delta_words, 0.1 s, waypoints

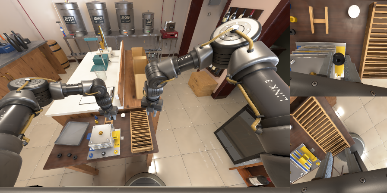R 37 495 333, 0 100 0, 97 0 -26, 30. L -240 618 381, 0 100 1, 100 0 -7, 25. Base. Head 0 46. Camera 1616, 0 72 70, 100 0 0

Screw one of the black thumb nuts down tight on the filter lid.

R left 1 cw 1 L left 20 up 4 near 24 tipnear 1 cw 1 close 25 B500500500 E496500
